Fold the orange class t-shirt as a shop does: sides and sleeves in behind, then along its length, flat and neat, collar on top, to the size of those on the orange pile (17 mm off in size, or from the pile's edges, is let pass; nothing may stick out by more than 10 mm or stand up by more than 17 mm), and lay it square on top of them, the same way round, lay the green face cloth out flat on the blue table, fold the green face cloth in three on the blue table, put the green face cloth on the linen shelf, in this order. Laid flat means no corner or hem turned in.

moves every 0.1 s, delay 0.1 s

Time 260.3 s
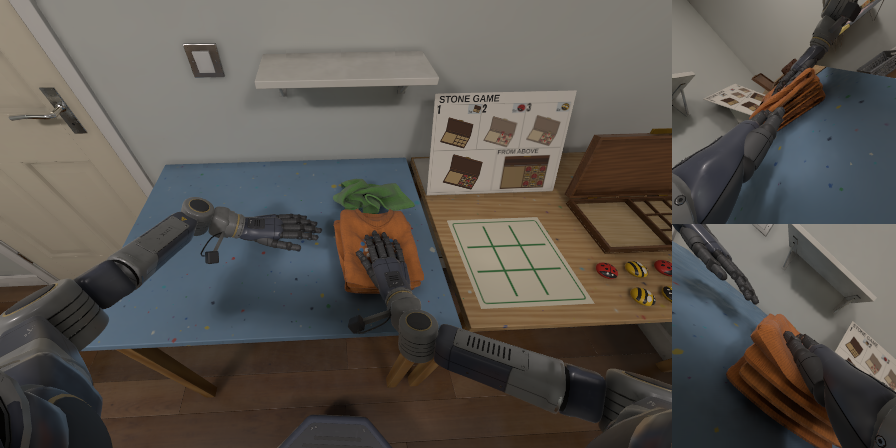C550 R522663346493588546487453587029t555604574i527643596m505653602r483645597l460623585e600614267 L463661364537593506408538486029t556396574i527357597m504347602r482355597l460377585e399601291

Rt501499500i500500501
Ri500499502
Ri500500501m499499501
Rm499500500r500499501
hold
Rm500499500
Rm500499500l499500501
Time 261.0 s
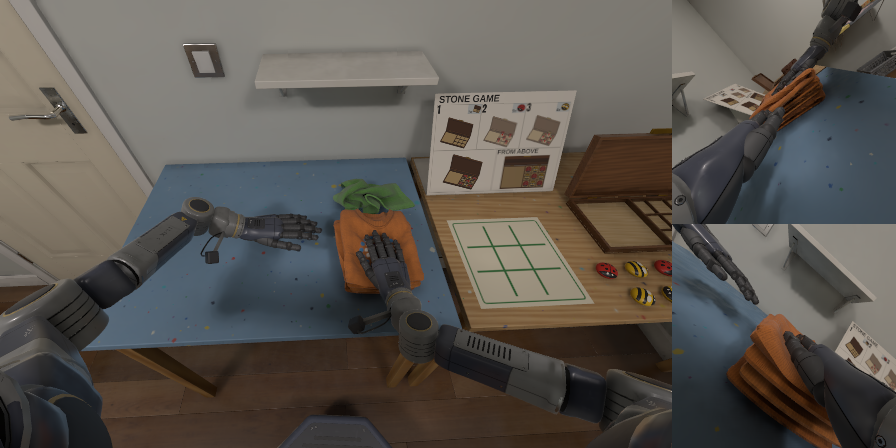C550 R522663346493588546487453587030t556604574i527644596m504654602r482644598l460623585e600614267 L463661364537593506408538486029t556396574i527357597m504347602r482355597l460377585e399601291

Rt500500501m500499501r500500501
Rt498500501
Rr500499501l500499501
Rt497500500
Rt498500500m501499501r500499500
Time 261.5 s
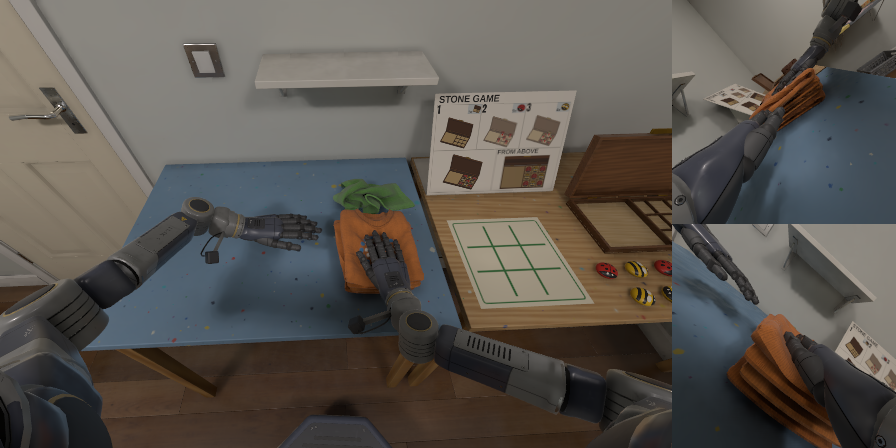C550 R522663346493588546487453587030t554604575i527644596m504654602r482645598l459623586e600614267 L463661364537593506408538486029t556396574i527357597m504347602r482355597l460377585e399601292

Rt497501500
Rt497501500l501500500
hold
hold
Rm500499500
hold
